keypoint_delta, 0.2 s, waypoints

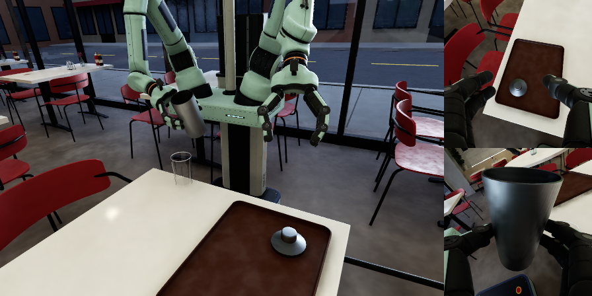R -140 320 958, 74 40 -54, -67 40 -63, 72, tips 0 -48 176, 15 48 178, -15 46 178. L 155 255 584, -14 75 -64, -98 0 22, 85, tips 0 55 177, 15 -52 178, -15 -53 178. Camera 1299, -2 44 90, 100 4 0

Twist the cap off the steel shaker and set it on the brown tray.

R500508505493505496515495513t500525495i500480497m500480497 L500496504494497500503499498t500500500i500500500m500500500
